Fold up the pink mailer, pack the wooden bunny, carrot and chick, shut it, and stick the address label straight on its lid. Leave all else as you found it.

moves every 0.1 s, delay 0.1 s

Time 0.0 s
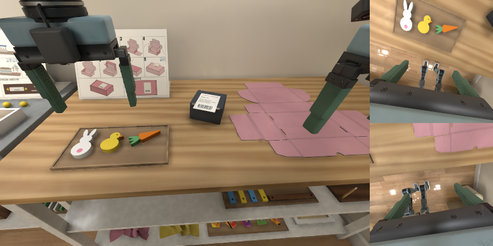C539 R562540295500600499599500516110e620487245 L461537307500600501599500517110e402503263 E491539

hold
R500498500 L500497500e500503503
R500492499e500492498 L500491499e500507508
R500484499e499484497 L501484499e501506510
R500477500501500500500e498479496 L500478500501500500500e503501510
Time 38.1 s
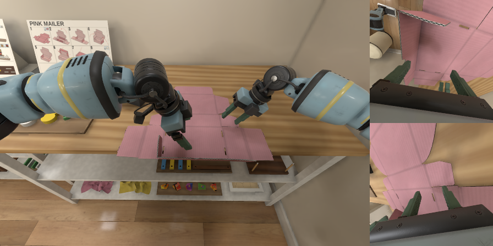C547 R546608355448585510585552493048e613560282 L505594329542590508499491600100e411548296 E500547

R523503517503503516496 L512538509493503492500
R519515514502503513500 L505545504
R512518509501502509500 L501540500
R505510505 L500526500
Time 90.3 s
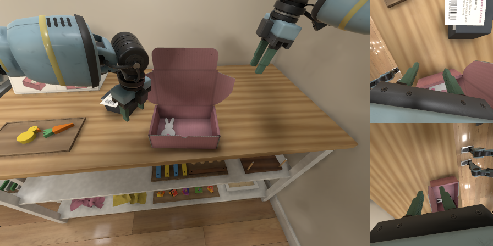C547 R554558360483599500500500400040e594522291 L451590346477597510541500591060e405522291 E500547

L446505500500478501500
L446506500500482500497
L446506500500483500500
L447506500500483501497
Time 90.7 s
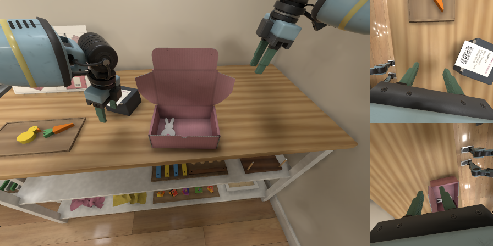C547 R554558360483599500500500400040e594522291 L427592346475597503511500599057e393525285 E500547

L448507500500483501500
L447507500500483500500e482505488
L446506499500484500500
L447505500501484500497
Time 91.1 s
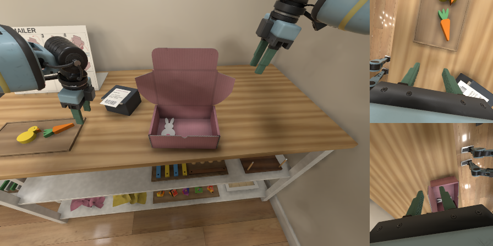C547 R554558360483599500500500400040e594522291 L404595346475597496485500599057e385527280 E500547

L447507500500483501500
L448507500500483501500
L448506500500483500500
L451505500500484500500
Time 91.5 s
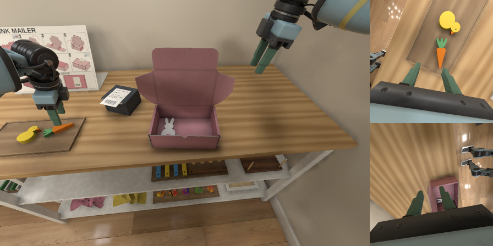C547 R554558360483599500500500400040e594522291 L382598346476597490461500592054e380531277 E500547

L469503500500491501500
L489501500500497501500
hold
hold
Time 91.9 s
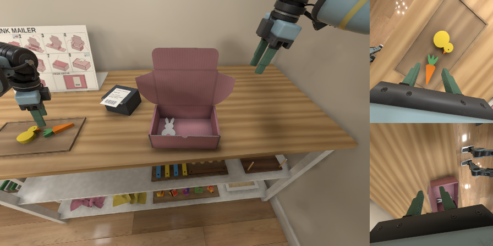C547 R554558360483599500500500400040e594522291 L371599346478597487450501587054e380533277 E500547

hold
hold
L502519500
L503537500e503514505
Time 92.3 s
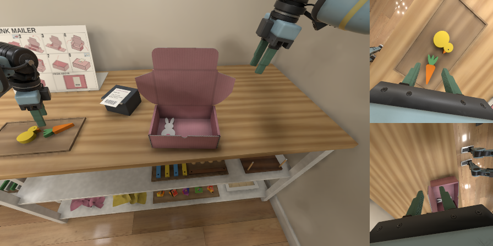C547 R554558360483599500500500400040e594522291 L371601346478597487450500587054e380534278 E500547

L502540500500500500500e504514505
L501529501
L500516500
L500505500
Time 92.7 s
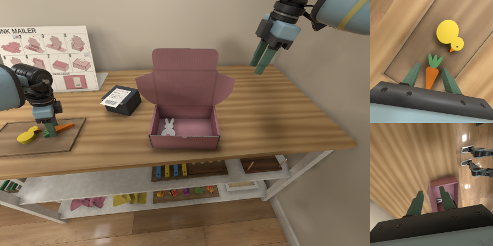C547 R554559360483599500500500400040e594522291 L372615346477597487450500587054e382540280 E500547

hold
L500500500500500500463
hold
hold
hold
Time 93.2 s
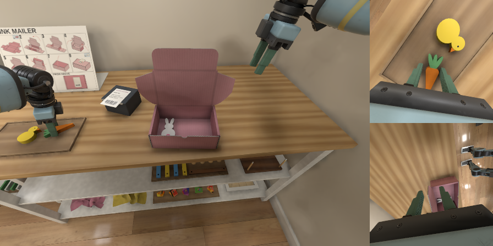C547 R554559360483599500500500400040e594522291 L371615346477597487450500587031e382540280 E500547

hold
hold
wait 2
L506478500500503500500
L514459501500507500500
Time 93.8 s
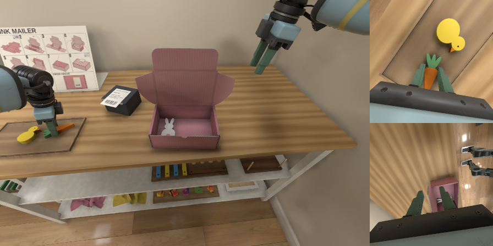C547 R554559360483599500500500400040e594522291 L373612346477597487452500588030e381538279 E500547

L531462502500515500500
L546480502500522500500
L554489503500526500500
L556491504500527499500e510488506
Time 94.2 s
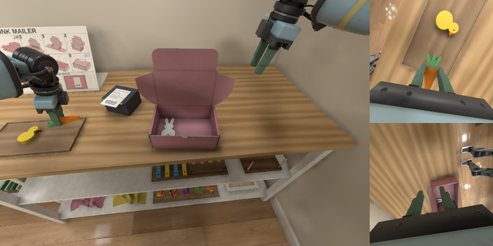C547 R554559360483599500500500400040e594522291 L390600347474596495479499598030e381531278 E500547

L556491503499527499500e513488508
L556490503499527500500e515489509
L556490504500527500500
L556492503500527499500
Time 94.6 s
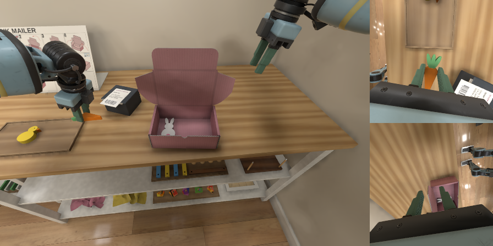C547 R554558360483599500500500400040e594522291 L414596349474596505520500598030e388526282 E500547

L556491503500527499500
L557490503500527499500
L557492503500527500500e526494514
L557494503500526500500e529493514
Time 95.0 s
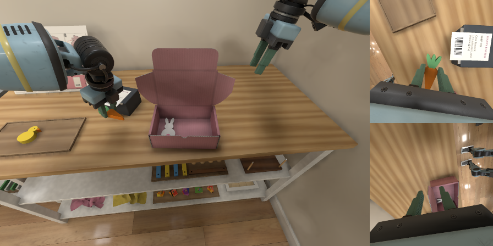C547 R554558360483599500500500400040e594522291 L438592350478597515557500582030e397524288 E500547

L558495503500524499500
L558497502500522499500
L557500502500521500500
L558499503500520500500
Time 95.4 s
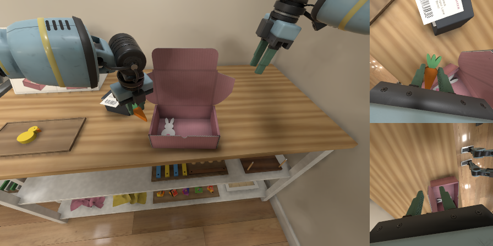C547 R554558360483599500500500400040e594522291 L463591351485597521581500559030e411523294 E500547

L558500502500520500500
L558500502500520499500e540502509
L558500502500520499500
L558500502500520500500
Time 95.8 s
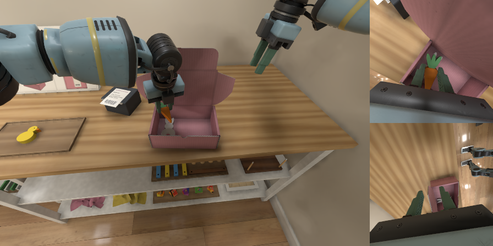C547 R554558360483599500500500400040e594522291 L488590352492597524595500532030e429525298 E500547

L558500502500520500500
L556503502500519499500
L548516501501516499500
L536531501501512499500
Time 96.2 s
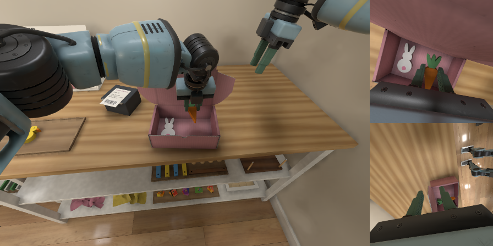C547 R554558360483599500500500400040e594522291 L512593352498597525600500505030e447530299 E500547

L519545501501507500500
L506551500
L500542500
L499526500500500499500
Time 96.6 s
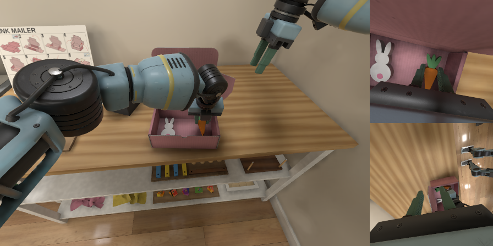C547 R554558360483599500500500400040e594522291 L517612352500597526600500499030e453542299 E500547

L499512500
L499504500500500500510
L499501500500500500508
L500500500
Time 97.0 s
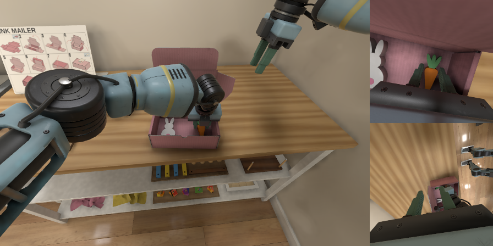C547 R554558360483599500500500400040e594522291 L517615352500597526600500499038e453543299 E500547

hold
hold
hold
L500477500
L499454500
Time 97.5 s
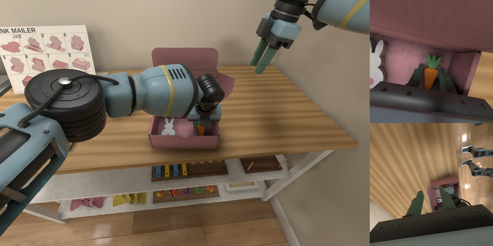C547 R554558360483599500500500400040e594522291 L517612352500597526600500499038e452541299 E500547

L496444500e492464498
L489450499499499500500e489467498
L472466498500497501500e473477500
L455484496500496500500e455486501
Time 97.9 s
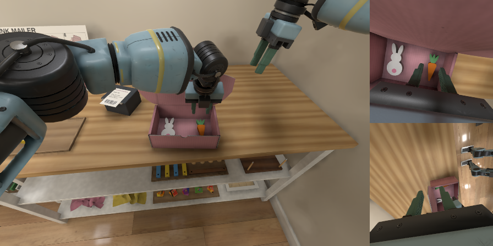C547 R554558360483598500500500400040e594522291 L511591352500597526600500501038e445528299 E500547

L445494495500495500500e447490499
L443498494499495500500e449491496
L445499495499495500500
L445500495500495500500
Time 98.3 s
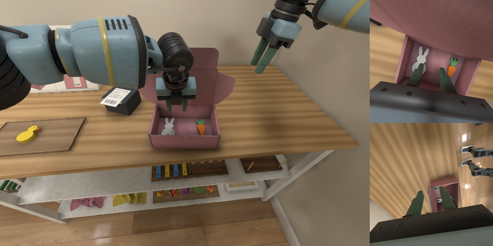C547 R554558360483598500500500400040e594522291 L488590350498597526600500508038e423525297 E500547

L444501494500495500500
L444500494499494500500
L444500495499494501500
L445500495500495501503e460497480
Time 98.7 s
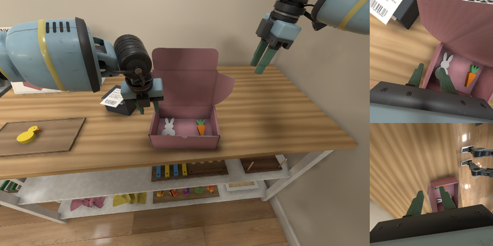C547 R554558360483599500500500400040e594522291 L464590347496597526599500516038e403524291 E500547

L445501495500496500500
L445501495499496500503
L445503495499496500500
L445504495500496500504
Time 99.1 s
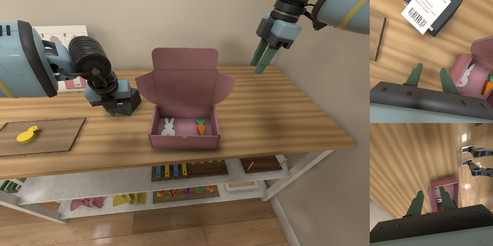C547 R554558360483599500500500400040e594522291 L440590345495597525598499522045e386525281 E500547

L445505495500496501500e470504474
L445505496500496501505
L446505496500497500500
L445506496500497500504
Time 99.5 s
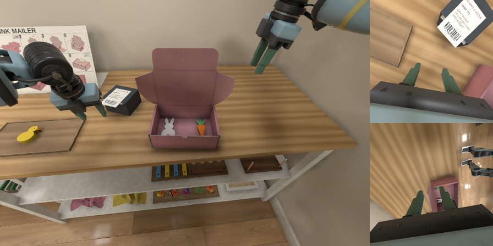C547 R554558360483598500500500400040e594522291 L416593343493597525596500527054e373529269 E500547

L445505496500496500500
L445505496500496500504
L445505496500496500500e485506477
L445505496500497501504e487506479
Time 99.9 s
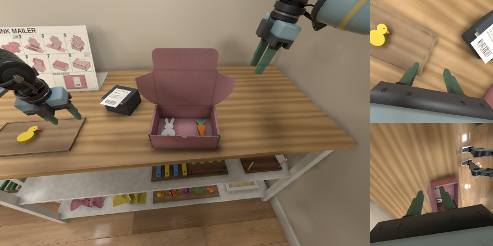C547 R554558360483599500500500400040e594522291 L392595342492597525595499532062e365532258 E500547

L446504496500497501500e489505480
L445505496500496500504
L445506496500496500500
L445506496500497500504
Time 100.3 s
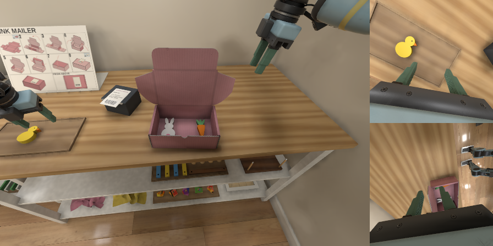C547 R554558360483599500500500400040e594522291 L369597340491597524593500537070e361536251 E500547

L445505496500497500500
L449504496500496500500
L468503497
hold
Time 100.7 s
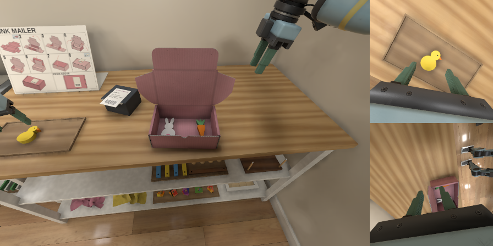C547 R554558360483599500500500400040e594522291 L349599338490597523591499541074e360538249 E500547

L500499501
L501499500500500501500
L500500500
L500504500
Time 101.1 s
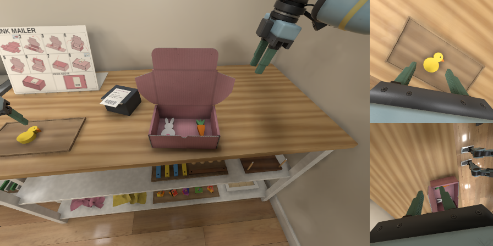C547 R554558360483599500500500400040e594522291 L348599338489597524591500541074e360538249 E500547

L501519501
L501534502e502505507
L501537502
L500529501
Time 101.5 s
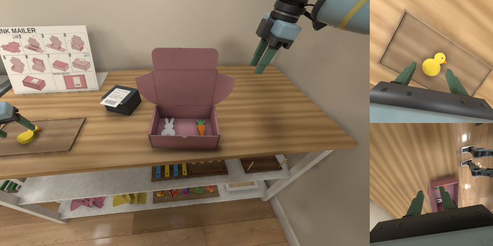C547 R554558360483599500500500400040e594522291 L349610339489597523591500541074e361540251 E500547

L500516500
L500505500
hold
L500500499500500500464
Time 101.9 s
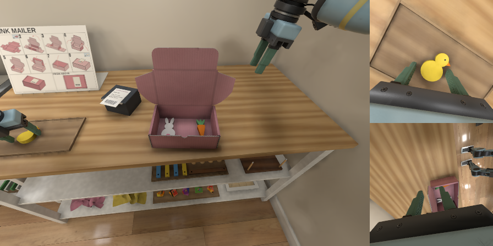C547 R554558360483599500500500400040e594522291 L349614339489597524591500541074e361541252 E500547

hold
L500500500
hold
hold
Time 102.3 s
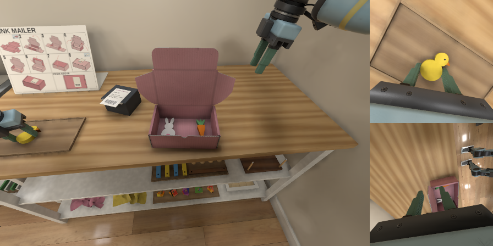C547 R554558360483599500500500400040e594522291 L349614339489597523591500541051e361541252 E500547

hold
L506478501
L514460501
L531464502
L546481502
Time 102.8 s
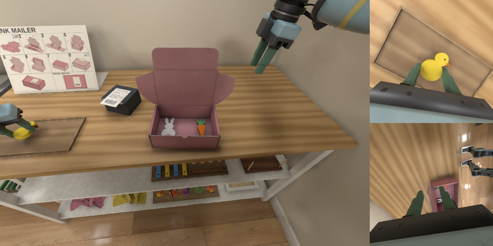C547 R554558360483599500500500400040e594522291 L353604339489597524591500541051e360538250 E500547

L554490503500499500500e505492508
L555493503e507490513
L556493503500499500500
L556494502
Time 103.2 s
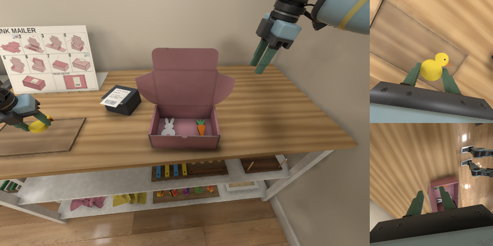C547 R554558360483599500500500400040e594522291 L376600340489597524591500542051e363535255 E500547

L555493503500499500500
L555493503
L556493503500499499500e519488526
L556493502
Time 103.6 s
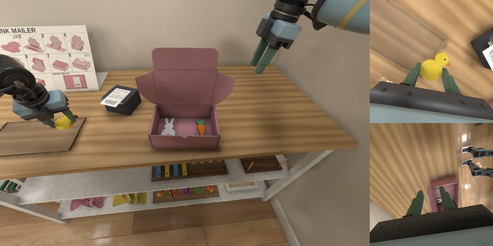C547 R554558360483599500500500400040e594522291 L400596341488596524590500543051e369531264 E500547

L555493503500499500500
L555493503
L555493503500499500500
L555493503e532489527
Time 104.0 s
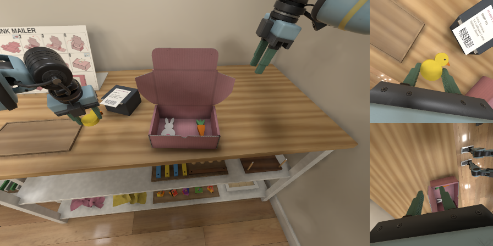C547 R554558360483599500500500400040e594522291 L424593343488597523589500545051e380527276 E500547

L555494503500499500500e535488526
L556494503
L556496503500499499500
L556498503500499499500
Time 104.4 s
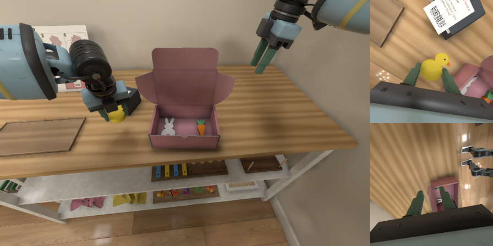C547 R554558360483599500500500400040e594522291 L448591344488597523589500546051e396523287 E500547

L555499503500499500500
L556499502500499500500e548497519
L556500502500499500500
L556500503
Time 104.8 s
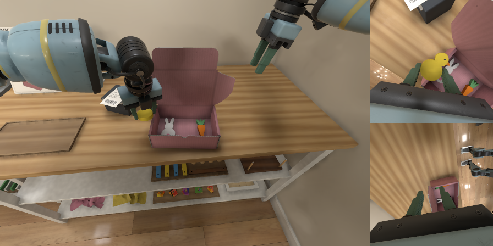C547 R554558360483599500500500400040e594522291 L472590345488597522588500548051e416523295 E500547

L555501503500499500500
L554503503
L545516502501499500500
L534532501
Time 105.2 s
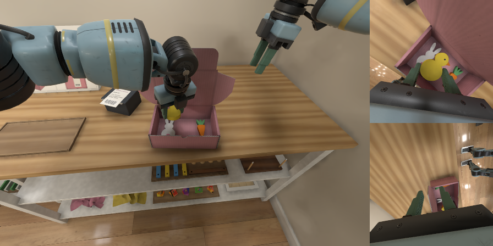C547 R554558360483599500500500400040e594522291 L495592346487597522587501549051e437527299 E500547

L517545501
L505550500
L499541500e504520502
L499526500e503512501
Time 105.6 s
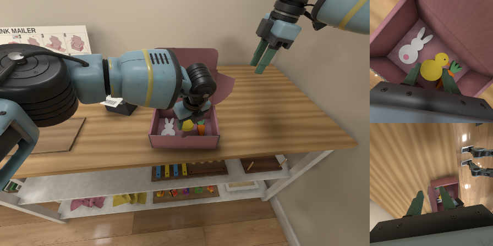C547 R554558360483599500500500400040e594522291 L502611346487597522587501549051e443538300 E500547

L500511500e501504500
L500504499500500500510
L500500500500500500508
hold
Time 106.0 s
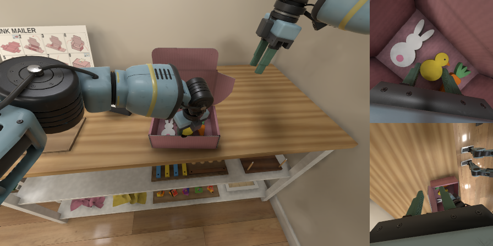C547 R554558360483599500500500400040e594522291 L502615346487597523587500549061e444539300 E500547

L500500500
hold
hold
L500476500
L499453501
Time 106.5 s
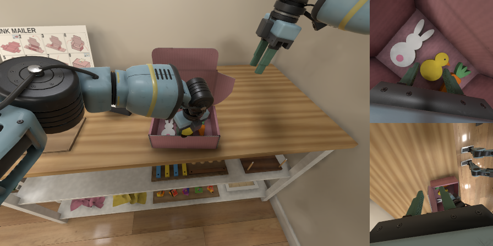C547 R554558360483599500500500400040e594522291 L502612346487597522587500549059e443537300 E500547

L497441501500499499500
L493445501499497498495
L482450504498494495500
L471456506498490492490
